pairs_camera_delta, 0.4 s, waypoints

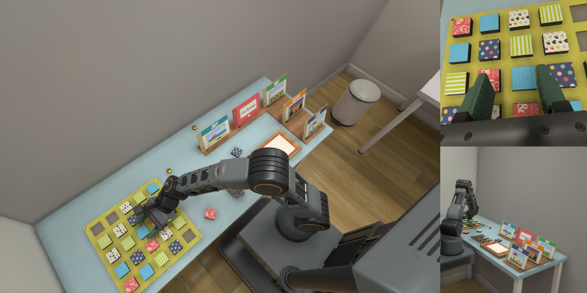R -256 283 810, -61 77 20, -70 -64 31, 56. Base. Camera 920, 5 -50 -86

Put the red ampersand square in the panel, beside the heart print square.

position x=+145 y=-36 z=+24 rotation rx=+1.4 ry=-10.7 rz=-19.0 | base forward=+0 left=+0 turn_left=+0.0
